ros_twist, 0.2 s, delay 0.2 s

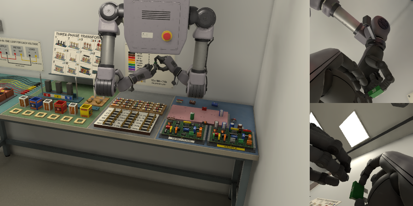R 378 16 283, 48 87 -12, -16 22 96, 13, tips 15 26 108, 22 64 110, 5 44 64, -12 42 57, -27 39 52. L 330 36 270, 86 -33 39, 42 89 -16, 20, tips 15 -30 125, 22 -65 125, 5 -64 125, -11 -40 66, -27 -38 60. Base. Camera -1428 -64 844, 91 4 -42, 6 -100 3

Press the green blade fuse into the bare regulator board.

right_twist: {linear: {x: 0.000, y: 0.000, z: 0.000}, angular: {x: 0.00, y: 0.00, z: 0.00}}
right_gripper: {position: 0.000}
right_thumb: {thumb_x: 0.000, thumb_y: 0.000, thumb_z: 0.000}
right_index: {index_x: 0.000, index_y: 0.000, index_z: 0.000}
right_middle: {middle_x: 0.000, middle_y: 0.000, middle_z: 0.000}
right_ring: {ring_x: 0.000, ring_y: 0.000, ring_z: 0.000}
right_little: {little_x: 0.000, little_y: 0.000, little_z: 0.000}
left_twist: {linear: {x: 0.029, y: -0.020, z: 0.000}, angular: {x: 0.02, y: -0.05, z: 0.00}}
left_gripper: {position: 0.020}
left_thumb: {thumb_x: 0.000, thumb_y: 0.000, thumb_z: 0.000}
left_index: {index_x: 0.000, index_y: 0.000, index_z: 0.000}
left_middle: {middle_x: 0.000, middle_y: 0.000, middle_z: 0.000}
left_ring: {ring_x: 0.000, ring_y: 0.000, ring_z: 0.000}
left_little: {little_x: 0.000, little_y: 0.000, little_z: 0.000}
cmd_vel: {linear: {x: 0.000, y: 0.000}, angular: {z: 0.00}}
